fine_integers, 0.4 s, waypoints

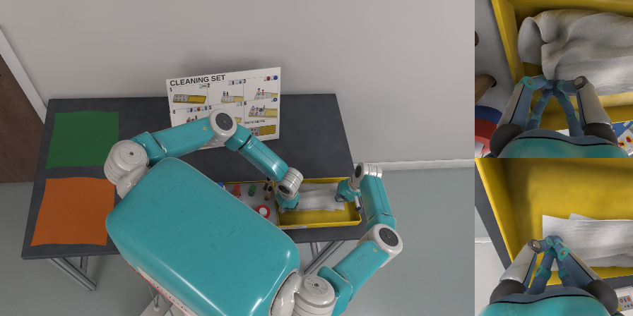R 544 -220 824, -8 12 -99, 2 99 12, 0, tips 0 -6 125, 5 0 127, 0 6 128, -3 0 126. L 396 -79 820, 9 -11 -99, 100 -1 9, 0, tips 0 6 118, 9 0 119, 0 -8 119, -5 0 118. Base. Camera -219 -175 2167, 43 23 -87, 59 -80 8
54414,-22020,82443,-184,-30583,-1876,0,0,-631,12510,485,0,12731,0,631,12786,-264,0,12631,39645,-7948,82025,21360,21058,-272,41,0,626,11806,862,0,11901,0,-756,11918,-531,0,11815,0,0,0

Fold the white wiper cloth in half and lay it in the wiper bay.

54068,-22064,83425,-93,-30598,-1870,0,0,-433,12104,289,0,12334,0,37,12088,-160,0,12230,39655,-7815,81631,21403,21100,-250,0,0,-469,11083,-1433,0,10377,0,1240,10443,1268,0,10446,-1,0,-1
